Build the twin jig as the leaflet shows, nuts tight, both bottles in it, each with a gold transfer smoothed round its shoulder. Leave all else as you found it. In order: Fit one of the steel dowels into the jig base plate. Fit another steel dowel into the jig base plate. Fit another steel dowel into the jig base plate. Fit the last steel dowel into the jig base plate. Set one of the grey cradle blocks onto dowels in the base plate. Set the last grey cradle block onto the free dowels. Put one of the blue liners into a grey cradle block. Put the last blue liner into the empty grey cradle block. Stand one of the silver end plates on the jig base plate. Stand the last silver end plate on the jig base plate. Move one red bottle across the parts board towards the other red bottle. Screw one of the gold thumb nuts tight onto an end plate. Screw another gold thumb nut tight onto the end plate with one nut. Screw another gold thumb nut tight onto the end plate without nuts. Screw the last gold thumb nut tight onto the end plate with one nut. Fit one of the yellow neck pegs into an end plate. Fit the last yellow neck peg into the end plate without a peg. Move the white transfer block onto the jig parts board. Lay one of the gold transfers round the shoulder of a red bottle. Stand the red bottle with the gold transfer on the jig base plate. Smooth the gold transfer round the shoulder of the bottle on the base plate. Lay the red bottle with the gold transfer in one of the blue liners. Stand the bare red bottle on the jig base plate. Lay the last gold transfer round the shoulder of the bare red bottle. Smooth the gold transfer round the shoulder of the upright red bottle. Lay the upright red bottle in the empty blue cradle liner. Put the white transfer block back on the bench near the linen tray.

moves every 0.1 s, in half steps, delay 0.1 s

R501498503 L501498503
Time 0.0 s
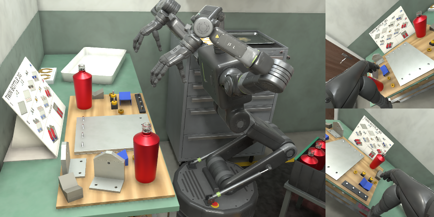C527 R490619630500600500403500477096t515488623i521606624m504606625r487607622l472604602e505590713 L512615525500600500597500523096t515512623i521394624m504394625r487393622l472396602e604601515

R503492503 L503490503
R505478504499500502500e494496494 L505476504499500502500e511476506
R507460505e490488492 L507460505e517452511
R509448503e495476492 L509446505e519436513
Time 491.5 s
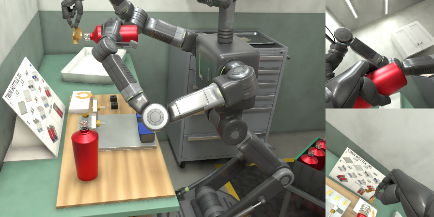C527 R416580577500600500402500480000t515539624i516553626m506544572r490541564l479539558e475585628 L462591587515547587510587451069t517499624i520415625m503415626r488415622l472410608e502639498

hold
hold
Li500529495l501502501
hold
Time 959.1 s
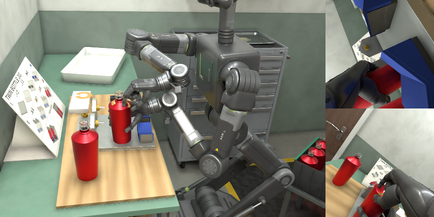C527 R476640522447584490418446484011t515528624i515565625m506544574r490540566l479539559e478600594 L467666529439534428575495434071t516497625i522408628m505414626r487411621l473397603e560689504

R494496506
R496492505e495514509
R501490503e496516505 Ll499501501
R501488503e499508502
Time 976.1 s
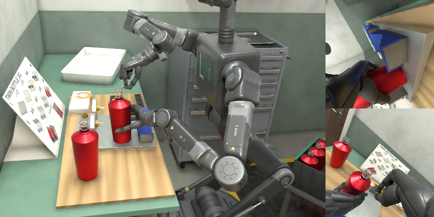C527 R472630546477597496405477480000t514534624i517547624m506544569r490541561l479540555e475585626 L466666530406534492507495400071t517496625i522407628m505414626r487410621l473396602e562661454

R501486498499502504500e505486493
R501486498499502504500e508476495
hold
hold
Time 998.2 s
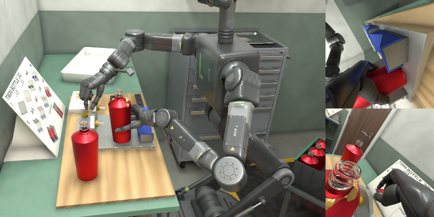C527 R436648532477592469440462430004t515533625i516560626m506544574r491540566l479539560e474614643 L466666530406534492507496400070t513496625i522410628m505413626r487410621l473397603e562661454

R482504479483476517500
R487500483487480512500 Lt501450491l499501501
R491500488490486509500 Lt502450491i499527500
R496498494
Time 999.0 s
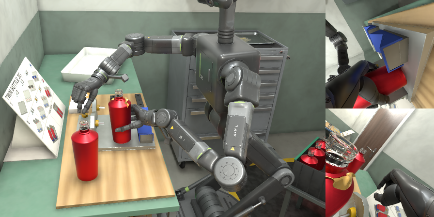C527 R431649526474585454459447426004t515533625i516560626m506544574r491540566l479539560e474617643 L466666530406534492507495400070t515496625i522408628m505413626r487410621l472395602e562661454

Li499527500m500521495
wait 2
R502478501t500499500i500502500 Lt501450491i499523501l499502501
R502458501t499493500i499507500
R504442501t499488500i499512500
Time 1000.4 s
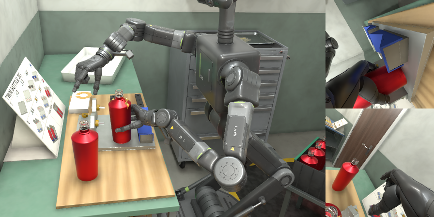C527 R438626524478593471440464429068t515491624i515603625m506544574r491540566l479539560e474593633 L466666530406534492507495400070t515496625i521409628m504413626r487410621l471397603e562661454

R529462491518522485500
R523470496513516488500
R516478497509512493500e509470476
R508488501e505482485
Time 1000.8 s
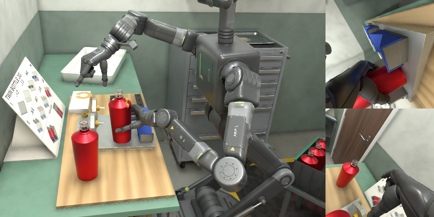C527 R443619523484598485427478435072t515488623i515606624m506544574r491540566l479539560e476585625 L466666530406534492507496400069t516496625i521409628m504413626r487410621l472396602e562661454

Re503490492
hold
hold
L504500501501500503500
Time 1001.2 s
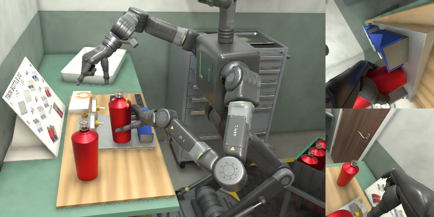C527 R444618523484598487426479436072t515488623i515606624m506544574r491540566l479539560e476583624 L466666530406534492507495400069t516496625i521409628m504413626r487410621l472396602e562661454

L506500500501500504500
L506500500501500504500
L506498502502500505500
L504498501
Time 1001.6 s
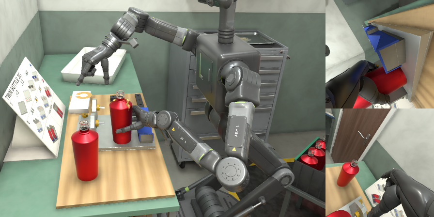C527 R444618523484598487426479436072t515488623i515606624m506544574r491540566l479539560e476583624 L467666530405531493507497400069t516496625i521409628m504413626r487410621l472396602e565662454

hold
hold
R520502509 Lt502451491m501522495l499501501
R537506516
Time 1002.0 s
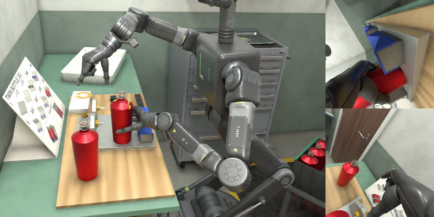C527 R444619523484598487426479436072t515488623i515606624m506544574r491540566l479539560e476583625 L467667530405530493507497400069t516496625i521409628m504413626r487410621l472396602e565662454

R535516515
R524526511
R511534504
R506532502 Lt500451491l501503501
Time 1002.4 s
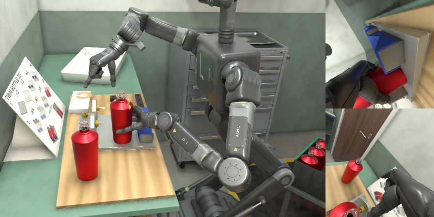C527 R450623525484598487426479436072t515488623i515606624m506544574r491540566l479539560e475585627 L467666530405530493507497400069t517496625i521410628m505413626r487410621l471396602e565662454

R504528501
R504522501
R504518501
R504516501 Lm500522494l500510505
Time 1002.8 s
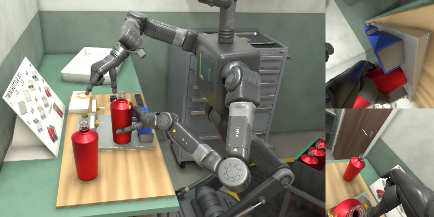C527 R451629525484598487426479436072t515488623i515606624m506544574r491540566l479539560e474588627 L467667530405530493507497400069t516496625i522409628m505413626r487410621l472398603e565662454

R504516501
R501514503
R501508503 Ll501504502
hold
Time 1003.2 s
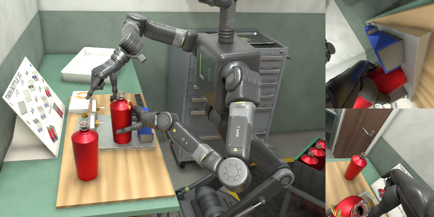C527 R451633525484598487426479436072t515488623i515606624m506544574r491540566l479539560e474590627 L467666530405530493507497400069t518496625i521410628m504414626r487410621l471403606e565662454

Lt498450491l502498499
hold
hold
R501500503 L499498502500500500500
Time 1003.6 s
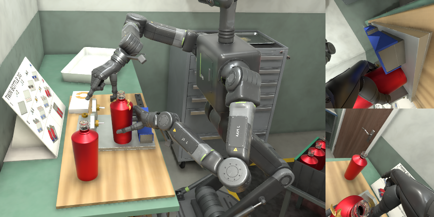C527 R451633525484598487426479436072t515488623i515606624m506544574r491540566l479539560e474590627 L467666530405530493507497400069t518496625i521410628m504414626r487410621l472398604e565662454

R501504503 Lt498450491l501501500
R501506503e501494496 L501498503
R501506503e501494496
R502506501e499502496 Lt497450491l501502501
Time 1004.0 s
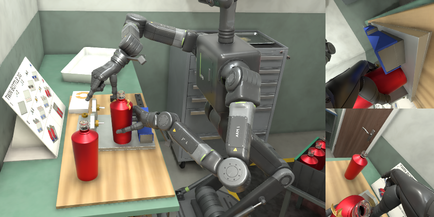C527 R451634525484598487426479436072t515488623i515606624m506544574r491540566l479539560e474590627 L467666530405530493507497400069t517496625i521410628m504414626r487410621l473398603e565663454

R502506501
L500498500
Rt502501500
R501502503t503501500
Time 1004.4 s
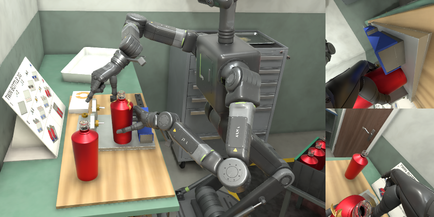C527 R451635525484598487426479436072t513488623i515606624m506544574r491540566l479539560e474590627 L467666530405530493507497400069t517496625i521410628m504414626r487410621l473398603e565663454

hold
Rt504501501
hold
hold
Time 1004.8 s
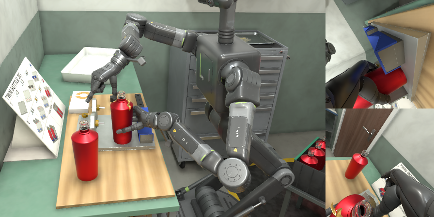C527 R451635525484598487426480436072t514488623i515606624m506544574r491540566l479539560e474590627 L467666530405530493507497400069t517496625i521410628m504414626r487410621l473398603e565663454

R502496501t504500500
R502492501t505500500
R502488501
R501488503 Lt496450491i500522501m501521495l499501501
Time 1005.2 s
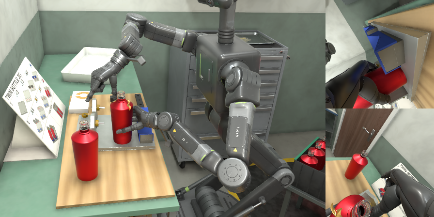C527 R451634525484598487426479436072t517488623i515606624m506544574r491540566l479539560e474590627 L467666530405530493507497400069t517496625i521410628m504414626r487410621l473398603e565663454

R502488505t500499500
R502488505t497500500
R506488506t497500500 Li499525501l499500500
R508490507
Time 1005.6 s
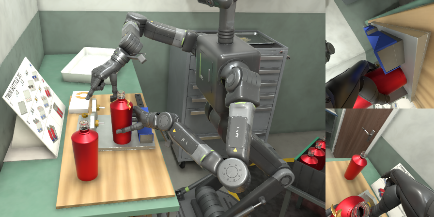C527 R451633525484598487426479436072t516488623i515606624m506544574r491540566l479539560e474589627 L467667530405530493507497400070t515496625i522408628m505413626r487410621l472397603e565663454

R510492508
R510494508 Li499528500
R511494506
R511496506
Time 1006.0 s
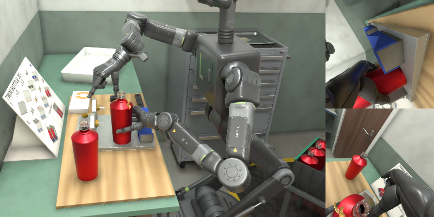C527 R453632526484598487426479436072t515488623i515606624m506544574r491540566l479539560e474589629 L467667530405530493507497400070t515496625i522409628m505413626r487410621l472396602e565663454

R513496505 Li499523501l500501500
R513496505
R511498504
R509502503 Lt500450491i499528500
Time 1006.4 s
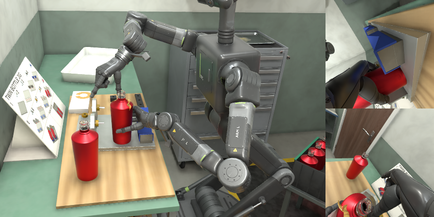C527 R455631527484598487426479436072t515488623i515606624m506544574r491540566l479539560e475588629 L467667530405530493507497400071t514496625i522407628m505413626r487410621l473397602e565663454

R508506503 Lt501450491l500511506
R506508502
R503510503 Lt501450491i498523501l499500501
R501508503 Ll500499500
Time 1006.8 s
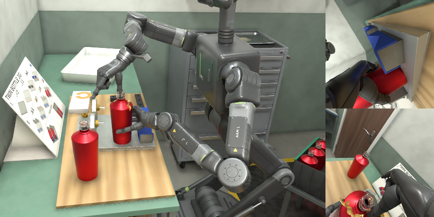C527 R456633527484598487426479436072t515488623i515606624m506544574r491540566l479539560e474589629 L467666530405530493507497400070t517497625i521409628m505414626r487410621l471400605e565663454

hold
Lt498450491i499527500l501501500
R502498501 Li499528500l501499499
hold
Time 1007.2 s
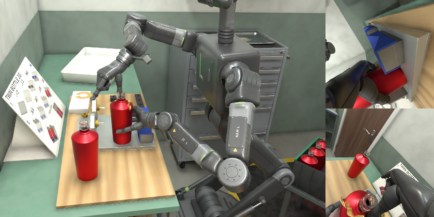C527 R456634527484598487426479436072t515488623i515606624m506544574r491540566l479539560e474590629 L467667530405530493507497400070t516496625i522409628m505414626r487410621l472398603e565663454

Li499524501m500521495l500498499
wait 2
Li499528500
hold
Rt501501500
R501498504 Li498523501l500501501
R500500506
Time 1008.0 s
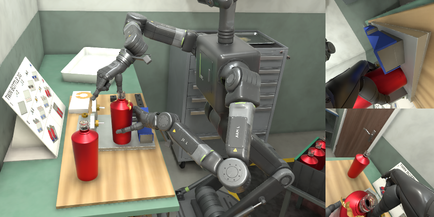C527 R456634527484598487426479436072t515488623i515606624m506544574r491540566l479539560e474590629 L467667530405530493507497400069t516496625i522410628m505414626r487410621l472396602e565663454

R502502507
R502502507t500499500 Li499528500
R500502506
R499502508
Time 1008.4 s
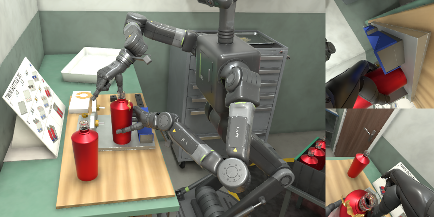C527 R455635528484598487426479436072t515488623i515606624m506544574r491540566l479539560e474590630 L467667530405530493507497400070t516497625i521409628m505414626r487410621l472395602e565663454

Lt500450491i499523500
R501500509
R502502507
R502502507
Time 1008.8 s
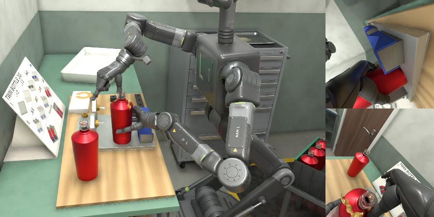C527 R455635529484598487426479436072t515487623i515606624m506544574r491540566l479539560e474591631 L467667530405530493507497400069t516496625i521410628m505414626r487410621l472395602e565663454

hold
R501500504
hold
hold
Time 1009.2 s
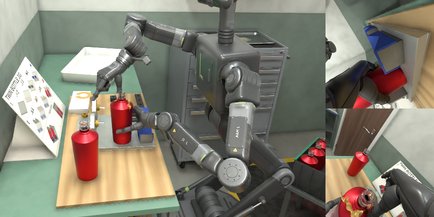C527 R455636529484598487426479436073t515487623i515606624m506544574r491540566l479539560e474591631 L467667530405530493507497400069t516496625i521410628m505414626r487410621l472395602e565663454

Li499522501l500503502
R498496510t500506502i500495502
R492490523t500511502i500489502e504492518
R487492531500504500500t500511501i500489501e505492527 Li499526500
R483502534501508498500t500511500i500488500
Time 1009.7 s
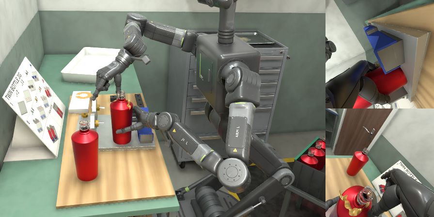C527 R453635532484598487426479436060t515495625i515597626m506544574r491540566l479539560e475590635 L467667530405530493507497400070t516496625i521408628m505414626r487410621l472396603e565663454

R485516529501512498500t500509500i500489500
R490528522503516497500t500511500i500488500 Li499523500l500503502
R491532518503518497500t500511500i500488500
R492534516501520496500t500510500i500490500
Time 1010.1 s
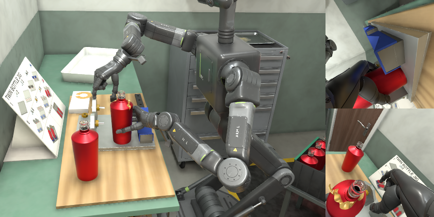C527 R450640538485598490420482443040t515508625i515582625m506544574r491540566l479539560e474593636 L467666530405530493507497400069t516496625i521410628m505414626r487410621l472397603e565662454

R492536516501520496500t500509500i500495500
R493534514503520497500t500504499i501493499l500500499
R493532514503518497500t501525494i503473492m500500498r499500498l500500498e497508490
R493528512501516498500t500501500i499500500m500500501r499500500l499500500e498504493
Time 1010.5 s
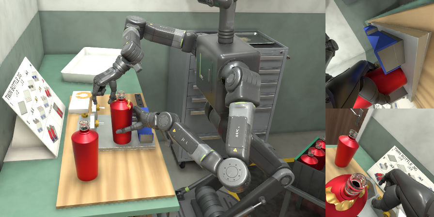C527 R448648541486599494412485456024t515519624i516571625m506544574r491541566l479539559e473596634 L467666530405530493507497400069t516496625i521410628m505414626r487410621l472397603e565662454

R494518511501512498500t500496501i499509502m500500501r500500501l500500501e498506493
R500508506
R501500503
Ri500501500
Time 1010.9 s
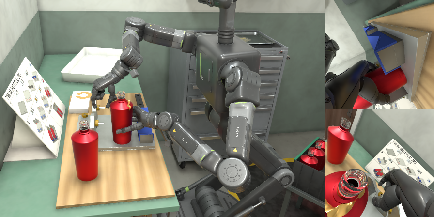C527 R447651542487599495409486462025t515519624i515574626m506544574r490540566l479539560e473597634 L467666530405530493507497400069t516496625i521410628m505414626r487410621l472397603e565663454

hold
R506496502499502504500
R508492503496506511500
R511488504494510521500
R515486505492512529500
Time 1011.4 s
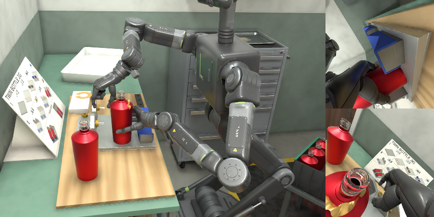C527 R448650542482598494409481464025t515519624i515574625m506544574r490540566l479539560e473597633 L467666530405530493507497400069t516496625i521410628m505414626r487410621l472397603e565663454

R518484504490514533500
R518484504490516533500 Ll501502501
R516486504492514529500
R511488504492510521500e499498478
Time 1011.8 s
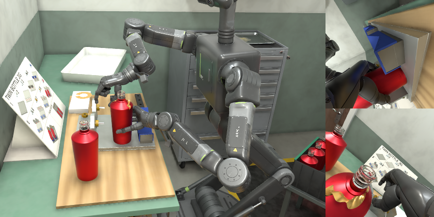C527 R450647543459591490413458476025t515519624i515574625m506544574r490540566l479539560e473598629 L467666530405530493507497400069t516496625i521410628m505414626r487410621l472397603e565663454

R508492503495506513500
hold
hold
hold
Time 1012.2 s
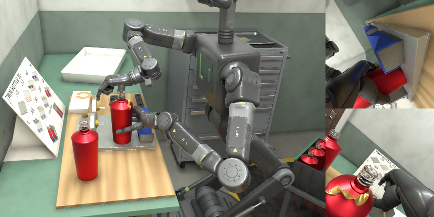C527 R451646543451587489415450480025t515519624i515574625m506544574r490540566l479539560e473597627 L467666530405530493507497400069t516496625i521410628m505414626r487410621l472397603e565663454

R501476503t500495500i500505500
R503452503t500489500i500511500
R503436503t500485500i500515500e507466511
R501432503t500483500i500517500e509458510
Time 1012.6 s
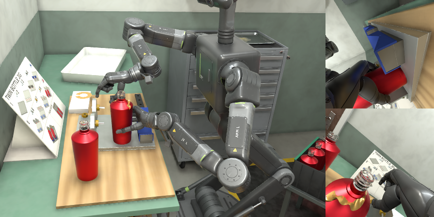C527 R451640543452587490415451480036t515512625i515582626m506544574r490540566l479539560e473593628 L467666530405530493507497400069t516496625i521410628m505414626r487410621l472397603e565662454

R501430503t500483499i500517499e509458505
R504432499500498500500t500484498i500515498e510464508
R507444492502490494500
R510458484505482491500
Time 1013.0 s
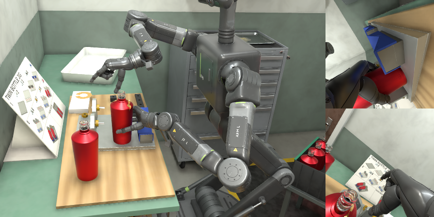C527 R451626543452587489415451479068t515491623i515604624m506544574r490540566l479539560e475586630 L467666530405530493507497400069t516496625i521410628m505414626r487410621l473397603e565662454

R514478479507474486500
R518492475509470482500
R517498472509468482500
R517500470509468482500
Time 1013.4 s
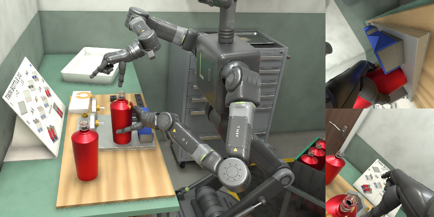C527 R454623537465593487416463460072t515488623i515606624m506544574r490540566l479539560e476585632 L467666530405530493507497400069t516496625i521410628m505414626r487410621l473397603e565662454

R517500472509470482500
R518500475507470481500e500500500
R514498479505476487500
R509496486503484491500
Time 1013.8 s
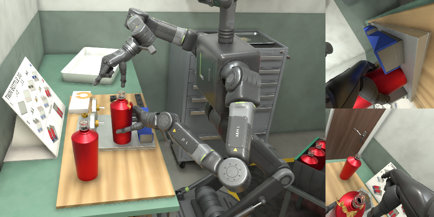C527 R458623531481597487423476440072t515488623i515606624m506544574r490540566l479539560e476585631 L467666530405530493507497400069t516496625i521410628m505414626r487410621l473397603e565662454

R507498492502490494500
hold
hold
hold
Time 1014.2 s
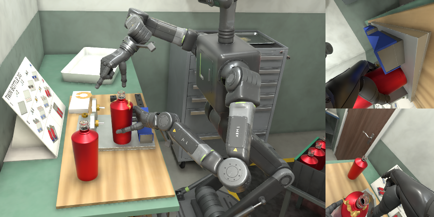C527 R459623529484598487426480436072t515488623i515606624m506544574r490540566l479539560e476585631 L467666530405530493507497400069t516496625i521410628m505414626r487410621l473397603e565662454

R503504503
R502510501
R503512499
R503512499
R503510499
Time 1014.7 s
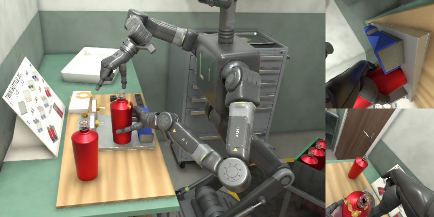C527 R459626529484598487426480436072t515488623i515606624m506544574r490540566l479539560e475587630 L467666530405530493507497400069t516496625i521410628m505414626r487410621l473397603e565662454

R501510498
R501510498
R503512499
R503512499
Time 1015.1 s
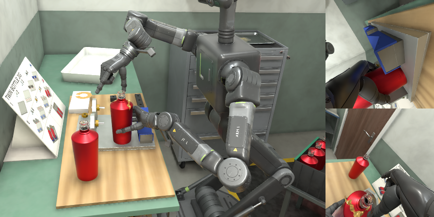C527 R459628528484598487426480436072t515488623i515606624m506544574r490540566l479539560e475588629 L467666530405530493507497400069t516496625i521410628m505414626r487410621l473397603e565662454

R503510499
R503510499
R502510501
R504512501
